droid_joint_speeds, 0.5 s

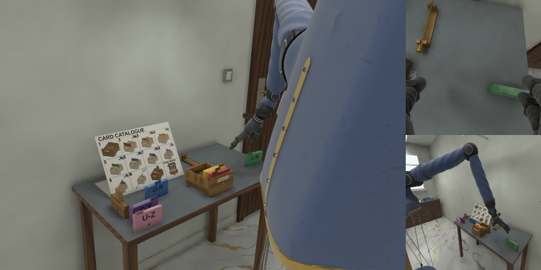R joints 2 112 -93 96 22 -7 -140, 179 -1049 174, 35 -37 -86, -65 -76 6, 147, tips 0 -86 177, 15 84 178, -15 83 179. Torso joints 891. Base. Camera 256 607 788, 8 -94 -33, -99 -10 5

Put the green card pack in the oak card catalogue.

[0.07, -0.20, -0.29, -0.53, 0.22, 0.25, 0.22, 0.03, 0.000, 0.000, 0.000, 0.000, 0.000, 0.000, 0.000, 0.000, 0.000, 0.000, 0.000, 0.000, 0.000]
